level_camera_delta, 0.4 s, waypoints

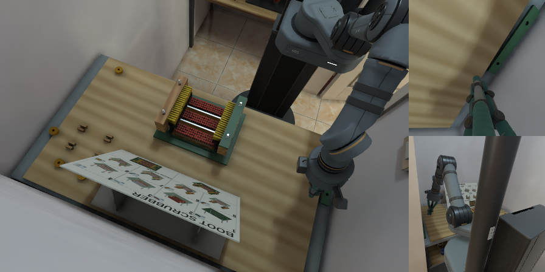R 367 756 165, 19 97 -15, 67 -2 74, 4. Base. Camera 838, 5 91 41, 100 -5 0

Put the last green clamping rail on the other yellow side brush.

R539517465504534491503 B500499500
